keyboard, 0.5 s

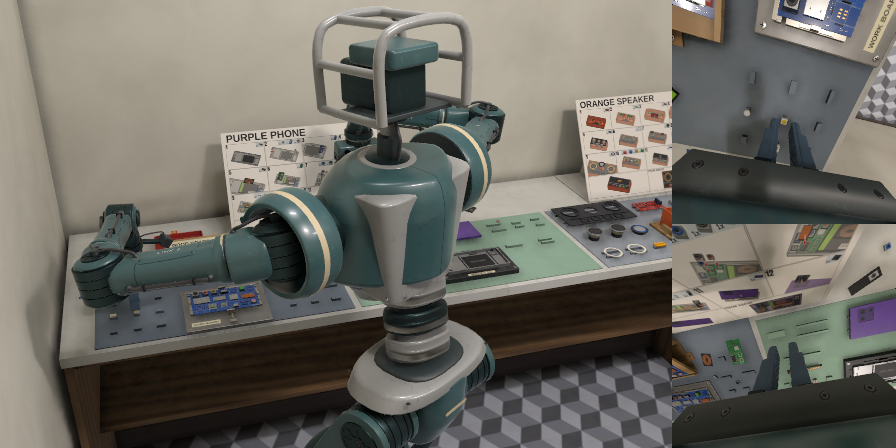R 57 793 1651, -1 100 0, 96 1 27, 15. L -437 916 1312, 0 100 0, 29 0 -96, 15. Base. Camera 953, 0 48 88, 100 -1 0

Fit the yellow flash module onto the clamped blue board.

L> d1 f12
